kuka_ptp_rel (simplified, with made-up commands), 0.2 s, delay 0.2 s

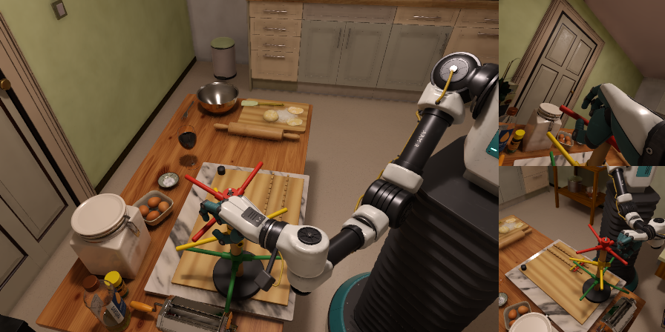R joints 41 -10 61 -89 -73 87, 643 -297 1141, 40 -64 -65, 13 -67 74, 12, tips 18 27 106, 19 65 108, 7 44 67, -10 40 58, -22 40 53. Torso joints 432. Base. Camera 802 108 1712, -40 -61 -69, -82 58 -3

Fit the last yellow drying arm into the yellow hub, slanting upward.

PTP_REL {A1 -2.86, A2 4.80, A3 10.48, A4 11.16, A5 4.04, A6 -11.86}
GRIP(11.2)
SET_middle({middle_x 0.4, middle_y -0.6, middle_z 1.2})
SET_ring({ring_x 0.0, ring_y -0.2, ring_z 2.0})
SET_little({little_x 0.0, little_y 0.1, little_z 1.4})
